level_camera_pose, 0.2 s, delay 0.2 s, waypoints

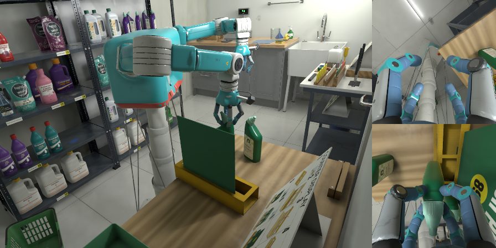R 118 396 787, -3 100 1, -100 -3 -1, 27, tips 0 -22 122, 21 0 123, 0 18 123, -20 0 123. L 259 331 1241, 0 100 -1, 87 0 -50, 55, tips 0 34 123, 34 0 123, 0 -34 123, -35 0 123. Base. Camera 666, -4 44 90, 100 8 0
R529599447497600501400497499027t500500500i500500500m500500500r500500500 L565583560500600499587500450055t500500500i500500500m500500500r500500500 B500500500

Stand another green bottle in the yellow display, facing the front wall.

R522599439496600502400496499012t500526484i462498472m500466475r538498471 L565583560500600500587500450056t500501500
